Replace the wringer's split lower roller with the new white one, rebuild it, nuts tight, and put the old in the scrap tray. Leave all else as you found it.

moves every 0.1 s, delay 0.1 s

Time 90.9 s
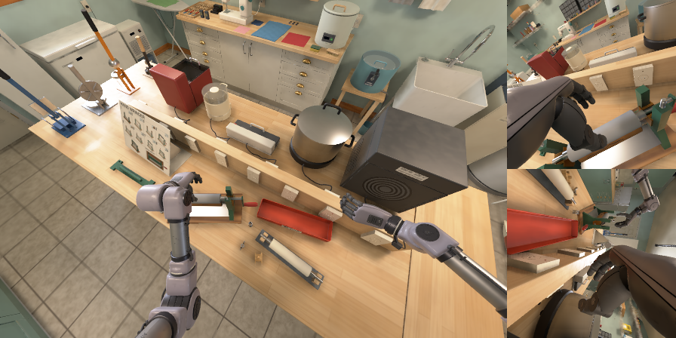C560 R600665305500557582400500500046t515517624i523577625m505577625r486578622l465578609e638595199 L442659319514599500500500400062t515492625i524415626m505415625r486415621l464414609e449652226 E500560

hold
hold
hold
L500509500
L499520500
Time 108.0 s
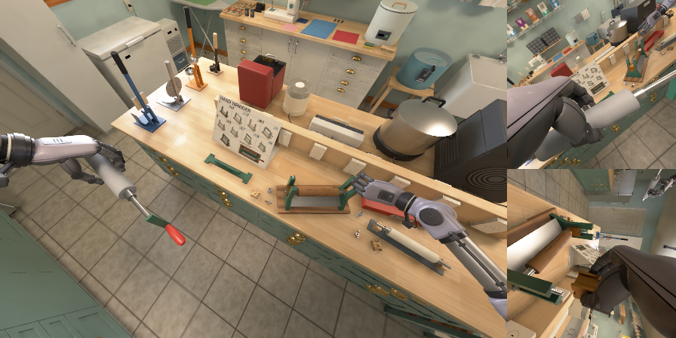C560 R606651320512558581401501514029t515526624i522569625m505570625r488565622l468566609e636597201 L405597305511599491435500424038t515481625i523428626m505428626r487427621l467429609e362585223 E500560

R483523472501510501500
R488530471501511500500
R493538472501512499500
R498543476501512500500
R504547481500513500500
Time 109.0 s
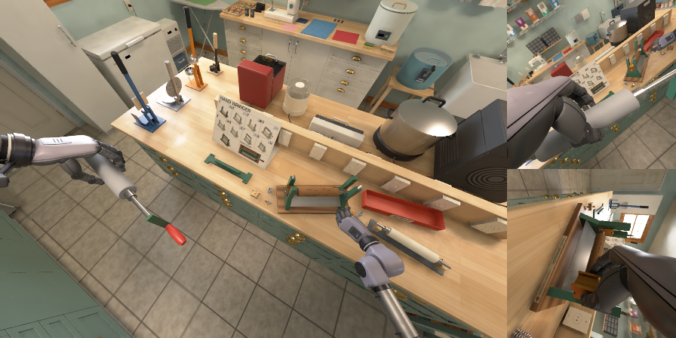C560 R606693298544557569416501554029t516526624i522569625m505570625r488565622l468566609e598637178 L405597305511599491435500424038t515481625i523428626m505428626r487427622l467429609e362585223 E500560

R513545496500510500500
R508537498500506499500
R503531499
R501521500
R500513501t500519495r500498499
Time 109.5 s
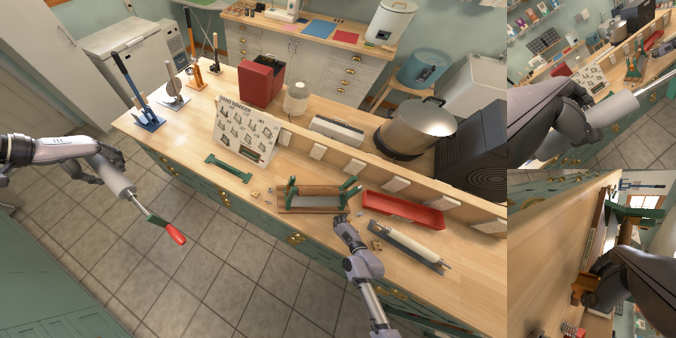C560 R611713296552557564422501563029t516526624i522569625m505570625r488565622l468566609e590643183 L405597305511599491435500424038t515481625i523428626m505428626r487427622l467429609e362585223 E500560

R500509500
R500506501
hold
hold
R500500500 Lt501475494i500513497l499501500
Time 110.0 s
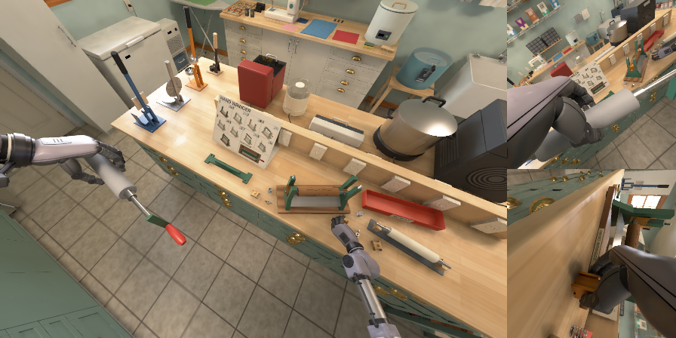C560 R611716297552557563422501563029t515526624i522569625m505570625r488566622l468566609e590644185 L405597305511599491435500424038t515481625i523428626m505428626r487427622l467429609e362585223 E500560

hold
hold
R500500501500501500500t501511497i500494498m500497499r500498499
Rt500502500i500499500m500499500r500499500
Rt500499500i500501500m500501500r500501500
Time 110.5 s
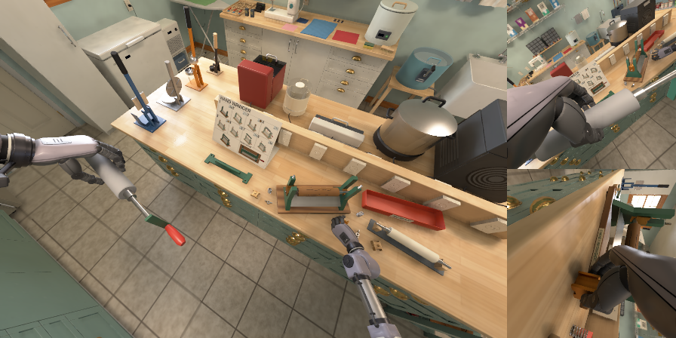C560 R611717296553557563423501564030t515525624i522570625m505570625r488566622l468566609e589644185 L405597305511599491435500424038t515481625i523428626m505428626r487427622l467429609e362585223 E500560

Rl500501500
R499500500t500500499i500501500m500501500r500502500l500502500
Rt500499500i500501500m500501500r500502500l499502500
Rt500496500i500504500m500504500r500505500l499505500
Rt500492500i501506500m500507500r499510500l498510500
Rt500493500m500505500r499510500l498510500
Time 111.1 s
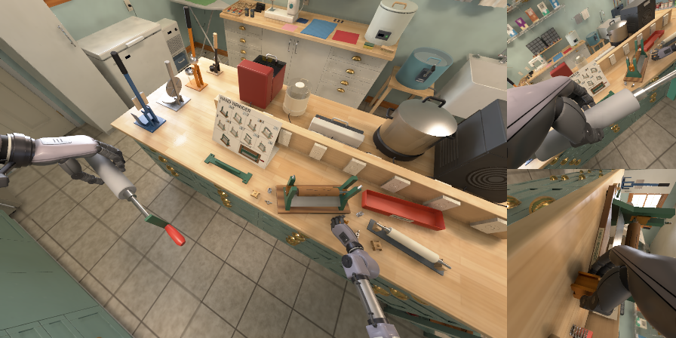C560 R611716296553557563423501564037t515521624i523573625m505573625r487569622l467569609e589644185 L405597305511599491435500424038t515481625i523428626m505428626r487427622l467429609e362585223 E500560

Rt500496500
hold
hold
R500497500
R500489500
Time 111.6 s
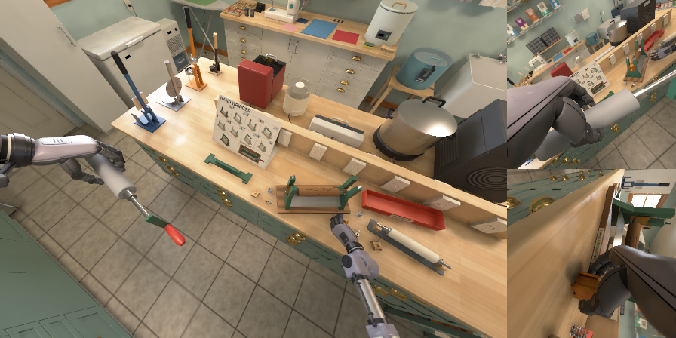C560 R611716296553557563423501564046t515516624i523577625m505577625r486578622l465578609e589644184 L405597305511599491435500424038t515481625i523428626m505428626r487427622l467429609e362585223 E500560

R499479501
R498469501500499500500
R494462502500497500500
R486459503500494500500
R477457506501491500500
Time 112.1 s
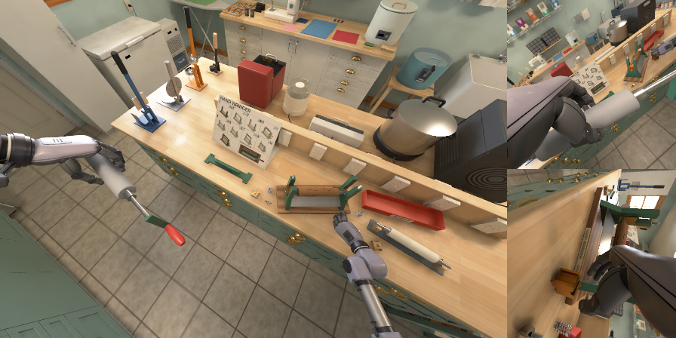C560 R609702297551557564421502561046t515516624i523577625m505577625r486578622l465578609e593640178 L405597305511599491435500424038t515481625i523428626m505428626r487427622l467429609e362585223 E500560

R471460508500488500500 Lt503476494i500512497l499501500
R466463509500486501500 Li500512497l499501500
R463468510500486501500 Li500513497l499501500
R459473511500486501500 Lt502475494i500513497l499501500
R455478513501486501500 Li500513497r500503500l499501500
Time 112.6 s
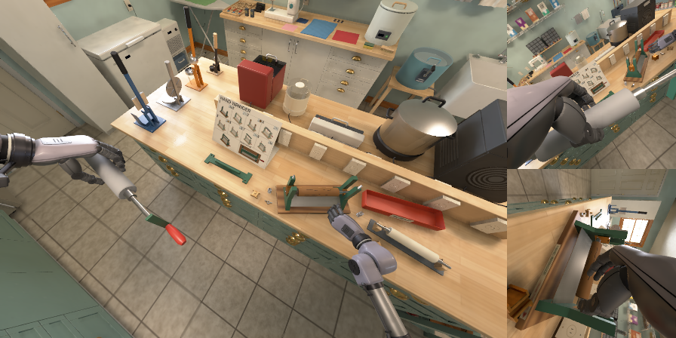C560 R589681302533558575408501540046t515516624i523577625m505577625r486578622l465578609e597638178 L405597305511599491435500424038t515481625i523428626m505428626r487427622l467429609e362585223 E500560

R453483513501486501500 Li500513497r500503500l499501500
R451487513500486501500 Li500513497l499501500
R451491514500487501500 Li500513497l499501500
R450493514500486501500 Li500513497r500504499l499501500
R451492514500487501500 Li500513497r500504499l499501500
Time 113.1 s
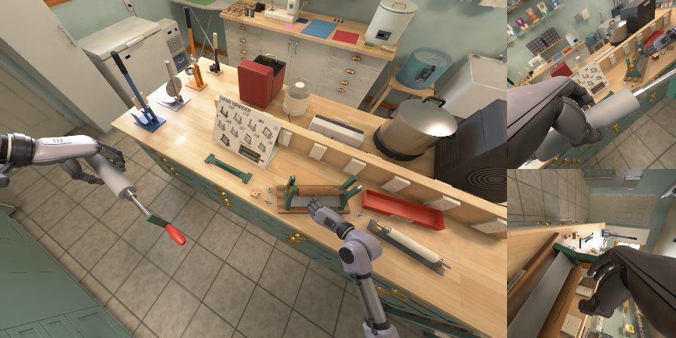C560 R566675308516557580402501519046t515516624i523577625m505577625r486578622l465578609e579648188 L405597305511599491435500424038t515481625i523428626m505427626r487427622l467429609e362585223 E500560

R457493513500488501500 Li500513497r500504499l499501500
R462494511500490501500 Li500513497r500503499l499501500
R472495508500492500500 Li500513497r500503499l499501500
R481497506500495500500 Li500513497r500503499l499501500
R491499503 Li500513497r500503500l499501500
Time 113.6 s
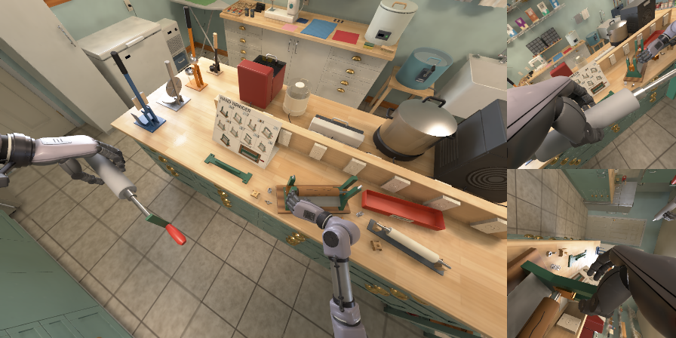C560 R546672314501557582400500501046t515516624i523577625m505577625r486578622l465578609e561653197 L405597305511599491435500424038t515481625i523428626m505428626r487428622l467429609e362585223 E500560

R498500501499499501500 Li500513497r500503500l499501500
R500500500 Li500513497r500503500l499501500
Li500513497l499501500
R499503503 Li500513497r500504499l499501500
R499509509 Li500513497r500504499l499501500
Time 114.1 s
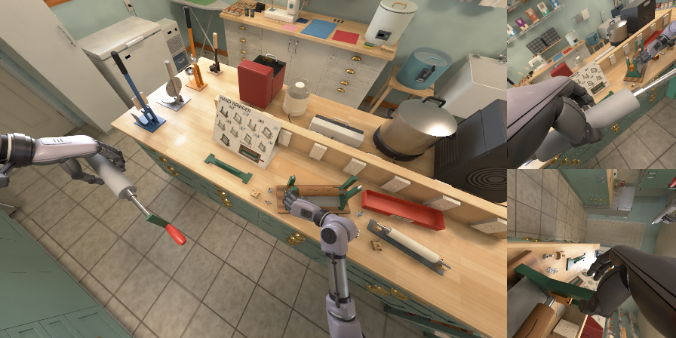C560 R545672314500557582400500500046t515516624i523577625m505577625r486578622l465578609e561653198 L405597305511599491435500424038t515481625i523428626m505428626r487428622l467429609e362585223 E500560

R499515516 Li500513497r500504499l499501500
R499521521 Li500513497r500503499l499501500
R500522522 Li500513497r500503499l499501500
R500519519 Lt501475494i500513497r500503499l499501500
R500515515 Li500513497r500503499l499501500
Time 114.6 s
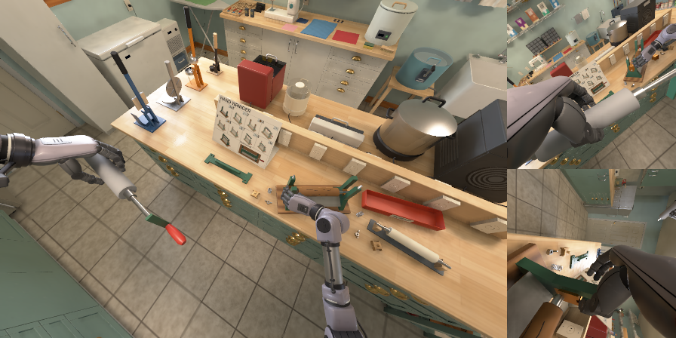C560 R545681323500557582400499500046t515516624i523577625m505577625r486578622l465578609e561653207 L405597305511599491435500424038t515481625i523428626m505428626r487428622l467429609e362585223 E500560

R500511512 Li500513497r500503500l499501500
R500509509 Li500513497r500503500l499501500
R500509509 Li500513497r500503500l499501500
R499508507 Li500513497r500504499l499501500
Li500513497r500504499l499501500
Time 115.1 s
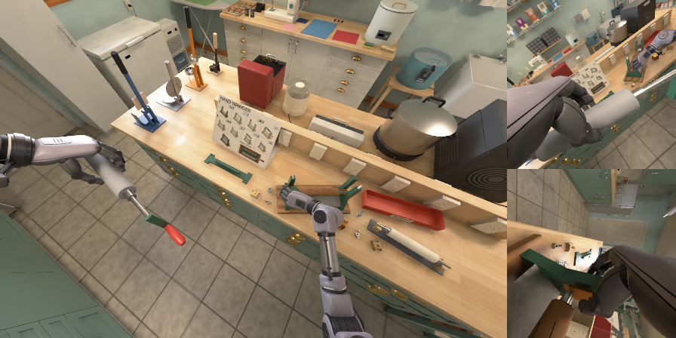C560 R545687329500557582400499500046t515516624i523577625m505577625r486578622l465578609e560653212 L405597305511599491435500424038t515481625i523428626m505428626r487427622l467429609e362585223 E500560

R500501501 Li500513497r500504499l499501500
Li500513497r500503499l499501500
Li500513497r500503499l499501500
Rt500503500i500497500m500497500r500497500l501497500 Li500513497r500503499l499501500
Rt500507500i499494500m500494500r501493500l501494500 Li500513497r500503499l499501500
Rt500510500i499491500m500491500r501490500l502491500 Li500513497r500503499l499501500
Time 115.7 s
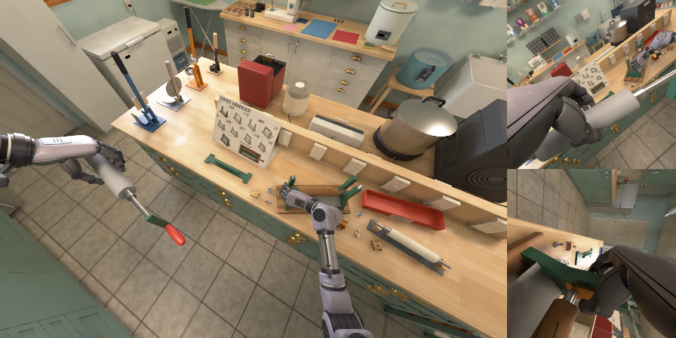C560 R545688330500557582400500500041t515518624i523575625m505575625r487576622l466575609e561653213 L405597305511599491435500424038t515481625i523428626m505428626r487427622l467429609e362585223 E500560

Rt500501500i500499500m500499500r501494500l501495500 Li500513497r499503500l499501500
Rt501506499i500496499m500498499r500494500l501495500 Li500513497r499502500l499501500
Rt501512497i500494498m500498499 Li500513497r499503500l498501500
Rt502521495i499489498m500494499l501497500 Lt502476494i500513497r500503499l498501500
Rt502518495i499490498r500498500 Li500513497r500504499l498501500
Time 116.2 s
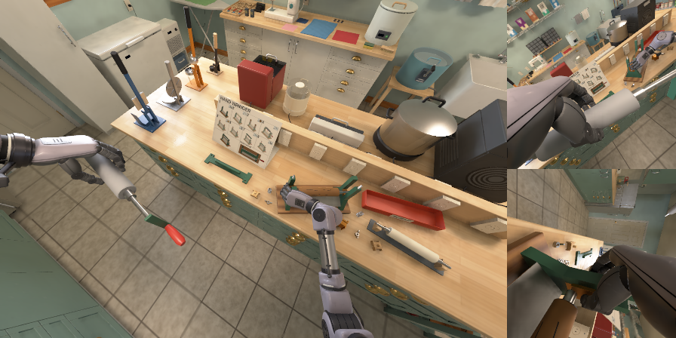C560 R545688330500557582400500500029t515526624i523570625m505571625r487567622l468567609e561653213 L405597305511599491435500424038t515481625i523428626m505428626r487427622l467429609e362585223 E500560

R499498500m500494499l500498500 Li500513497r500503499l498501500
R499496500i499489497m500493498r500498500 Li500513497r499503499l498501500
R499492500t502517496 Lt502475494i500513497r499503499l498501500
R500489500l500499500 Li500513497r499503500l498501500
R500485500 Li500513497r499502500l498501500
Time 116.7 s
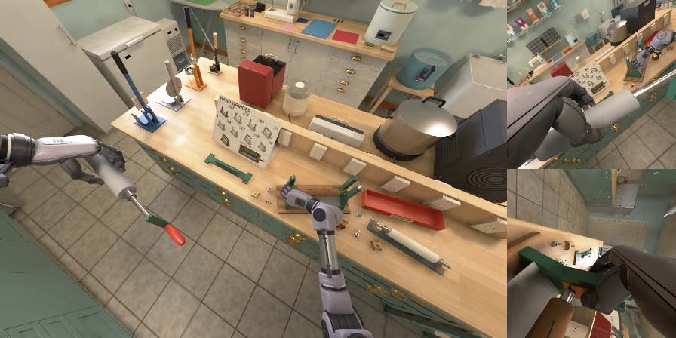C560 R545685330500557582400499500029t515526624i523570625m505570625r488566622l468566609e560653212 L405597305511599491435500424038t515481625i523428626m505427626r487427622l467429609e362585223 E500560

R500478500r500497499 Li500513497r499503500l498501500
R500471500 Li500513497r499503499l498501500
R499468500 Li500513497r499503499l498501500
R499468500 Li500513497r499503499l498501500
R499468500 Li500513497r499503500l498501500
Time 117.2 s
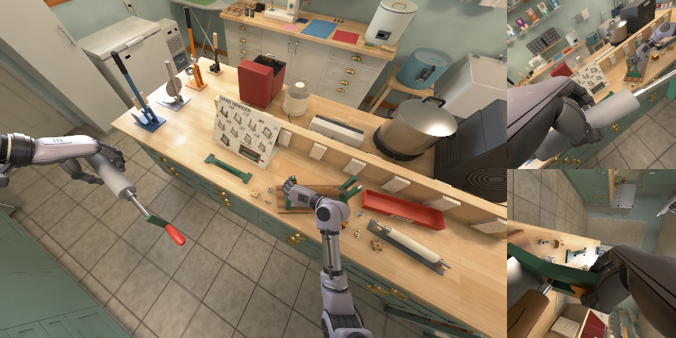C560 R545671329500557582400500500029t515526624i523569625m505570625r488565622l468565609e560653214 L405597305511599491435500424038t515481625i523428626m505427626r487427622l467429609e362585223 E500560

R500468500 Li500513497r499503500l498501500
R500468500 Li500513497r499503500l498501500
R500470500 Li500513497r499503499l498501500
R500475501 Lt503476494i500513497r499504499l498501500
R500482501 Li500512497r499504499l498501500
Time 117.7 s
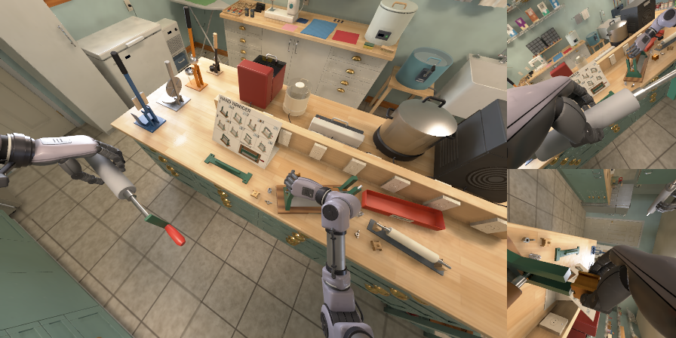C560 R545654329500558582400500500029t516526624i523569625m505570625r488565622l468565609e560652218 L405597305511599491435500424038t515481625i523428626m505428626r487427622l467429609e362585223 E500560

R500490501t500518495i499490498 Li500513497r499503499l498501500
hold
Lt501475494i500513497r499503499l500501500
hold
R503500498
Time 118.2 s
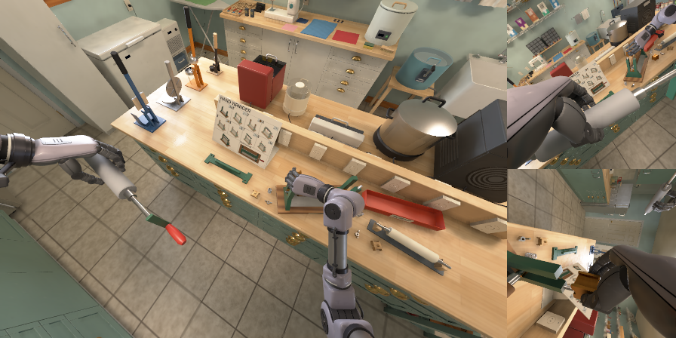C560 R545653330500557582400499500029t515526624i522569625m505570625r488565622l468565609e561652219 L405597305511599491435500424038t515481625i523428626m505428626r487427621l467429609e362585223 E500560

R510500492 Li500513497r499502500
R520500485
R530500477501500499500
R537501472 Li500513497r499503499
R540503469 Lt502476494i500513497r499503499
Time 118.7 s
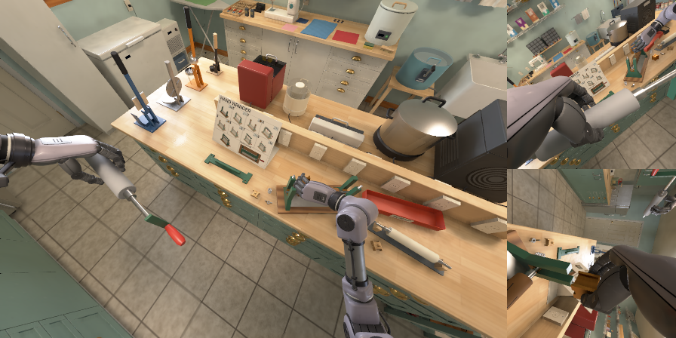C560 R557653320500557582400500500029t515526624i522569625m505570625r488565622l468565609e583649207 L405596305511599491435500424038t515481625i523428626m505427626r487427622l467429609e362585223 E500560

R540509469 Li500513497r499503499
R537519471 Li500513497r499502500
R532530474 Li500513497r499502500
R526539480 Li500513497r499502500
R520547485 Li500513497r499503499
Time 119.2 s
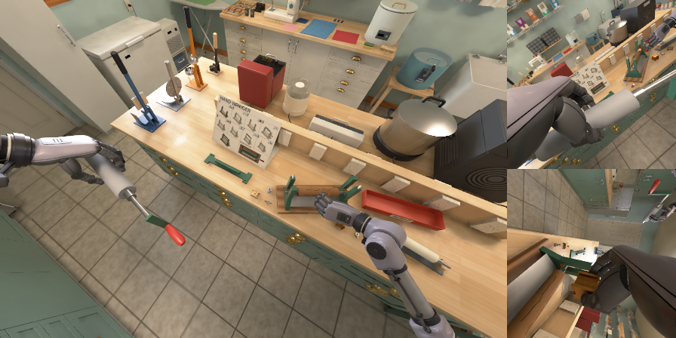C560 R576668305500557582400500500029t515526624i522569625m505570625r488565622l468565609e614628189 L405597305511599491435500424038t515481625i523428626m505427626r487427622l467429609e362585223 E500560

R514550490 Li500513497r499503499
R510552492 Li500513497r499503499
R509552493500499499500 Li500513497r499502500
R509552494 Li500513497r499502500
R509551494 Li500513497r499502500
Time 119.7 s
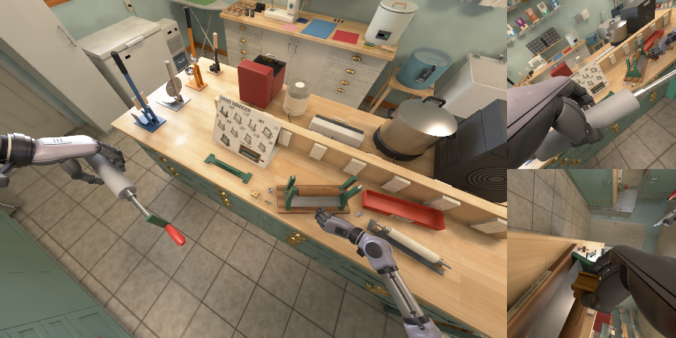C560 R581693301500556583400501500029t515526624i522569625m505570625r488565622l468565609e606634188 L405597305511599491435500424038t515481625i523428626m505427626r487427622l467429609e362585223 E500560

R508548494 Li500513497r499503499
R505542496 Li500513497r499503499
R503533498 Li500513497r499503499
R501523500 Li500513497r499502500
R501515500 Li500513497r499502500
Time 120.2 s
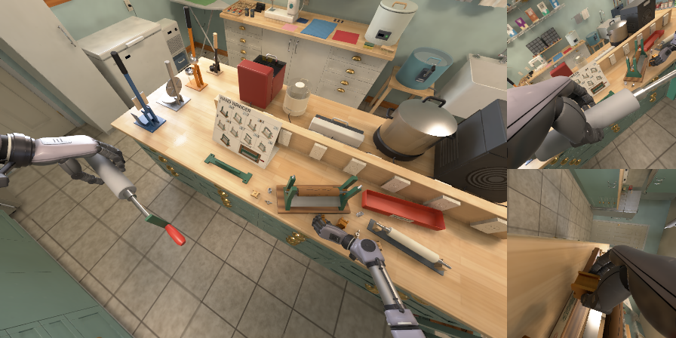C560 R584713299500556583400501500029t515526624i522569625m505570625r488565622l468565609e599641193 L405597305511599491435500424038t515481625i523428626m505427626r487427621l467429609e362585223 E500560

R500509500 Li500513497r499502500
R500507500 Li500513497r499503500l499501500
Li500513497r499503499l499501500
R499500501 Li500513497r499503499l499501500
Li500513497r499503499l499501500
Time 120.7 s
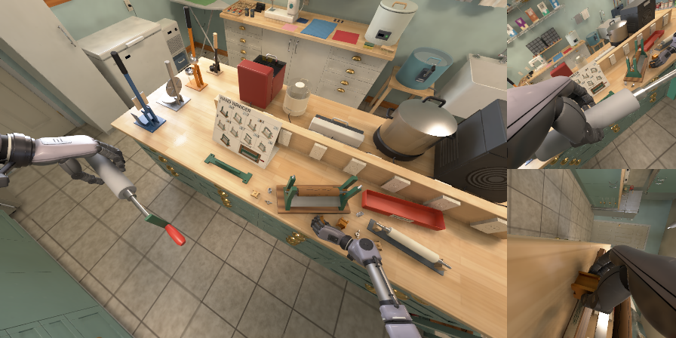C560 R584717299500557582400501500029t515526624i522569625m505570625r488565622l468565609e597642195 L405597305511599491435500424038t515481625i523428626m505427626r487427621l467429609e362585223 E500560

Li500513497r499502500l499501500
Rt501511498i500494499m500496499r500498500 Li500513497r499502500l499501500
Rt500502500i500499500m500499500r500499500 Li500513497r499502500l499501500
Rt500499500i500501500m500501500r500501500 Li500513497r499503499l499501500
Rl500501500 Li500513497r499503499l499501500
Rt500500499i500501500m500501500r500502500l500502500 Lt503475494i500513497r499503499l499501500
Rt500500499i500501500m500502500r500502500l499502500 Li500513497r499502500l499501500
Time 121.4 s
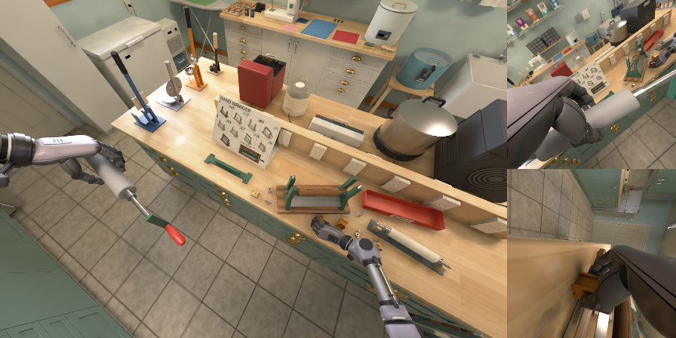C560 R584716299500557582400501500033t515523624i523571625m505571625r487567622l468567609e597642195 L405597305511599491435500424038t515481625i523428626m505427626r487427621l467429609e362585223 E500560

Rt500497500i500504500m500504500r500505500l499505500 Li500513497r499502500l499501500
Rt500491500i501507500m500508500r499510500l498510500 Li500513497r499502500l499501500
Rt500488500i501510500m500510500r499514500l497512500 Lt502476494i500513497r499503500l499501500
Rt500488500i501511500m500511500r499514500l497515500 Li500513497r499503500l499501500
Rm500507500r499510500l498510500 Li500513497r499503499l499501500
Li500513497r499503499l499501500
